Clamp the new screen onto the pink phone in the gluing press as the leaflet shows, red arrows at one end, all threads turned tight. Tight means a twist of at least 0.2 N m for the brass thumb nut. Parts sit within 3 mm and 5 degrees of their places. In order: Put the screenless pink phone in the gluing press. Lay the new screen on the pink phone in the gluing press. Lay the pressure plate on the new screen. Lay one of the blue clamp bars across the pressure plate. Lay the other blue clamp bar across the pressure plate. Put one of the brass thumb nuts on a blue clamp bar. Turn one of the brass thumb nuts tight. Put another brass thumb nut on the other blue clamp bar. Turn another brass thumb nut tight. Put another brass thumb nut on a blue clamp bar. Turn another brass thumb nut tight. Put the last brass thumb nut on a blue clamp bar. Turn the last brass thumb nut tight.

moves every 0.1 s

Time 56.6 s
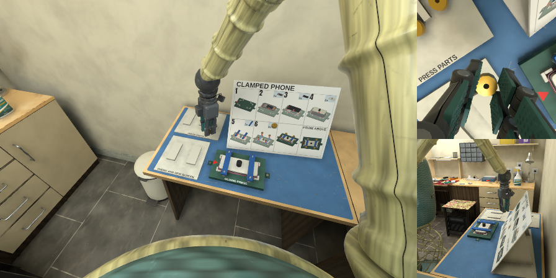C547 R499633385501600502549501413023e538485319 E500546

R492500444498454501500
R499500456498449501500
R506500469499448500500e542500503
R513501482499448500500e550507509
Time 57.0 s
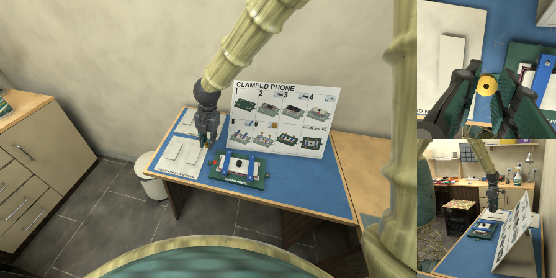C547 R499633367500600501596500471023e552481316 E500546

R517501491499448500500e554512512
R519500496499448500500e555516512
R520500497499448500500e555518510
R521500498500448500500e555521509
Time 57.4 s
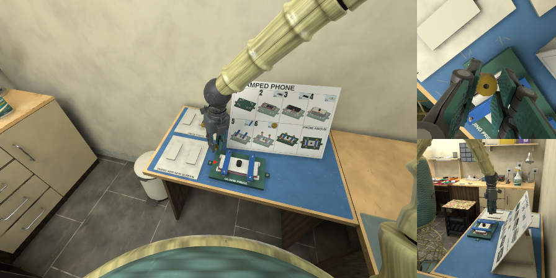C547 R508633366500600500588500547023e575487321 E500546

R521500498500449500500e553522507
R521500498500449500500e550523506
R520500498500448500500e548524504
R520500498500448500500e545525502
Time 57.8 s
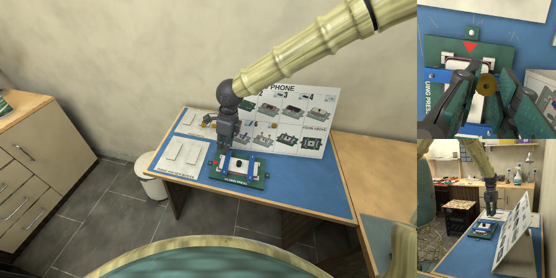C547 R517633365499600500530500595023e597497324 E500546

R521500498499448500500e543525499
R521500498500448500500e540525497
R520500498500448500500e537524496
R520500498500449500500e534522495
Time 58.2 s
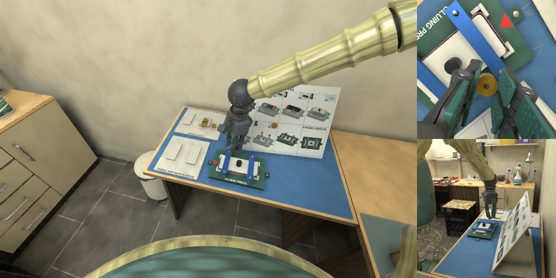C547 R526633364499600500454500589023e615507323 E500546

R520500498500449499500e531522495
R519500498500450500500e530521493
R519500498500450500500e528520492
R519500498500450500500e527519491
